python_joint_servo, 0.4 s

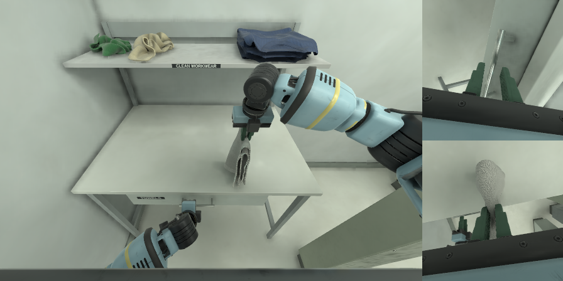R joints 101 28 -78 93 77 -96 63, 534 -122 1061, 18 -1 -98, -1 -100 0, 11. L joints 26 19 -56 104 -15 -73 151, 419 82 748, 65 0 -76, 76 0 65, 28. Torso joints 486. Base. Head 0 43. Camera 138 0 1414, 73 0 -68, 0 -100 0
right.servo_j([1.768, 0.482, -1.366, 1.616, 1.351, -1.670, 1.105])
right.gripper.move(0.011)
left.servo_j([0.457, 0.331, -0.978, 1.812, -0.258, -1.269, 2.643])
left.gripper.move(0.028)
torso.move(0.486)
base.move(0.000, 0.000, 0.000)
head.move(0.000, 0.752)

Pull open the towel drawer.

right.gripper.move(0.006)
left.servo_j([0.466, 0.321, -0.973, 1.769, -0.255, -1.239, 2.644])
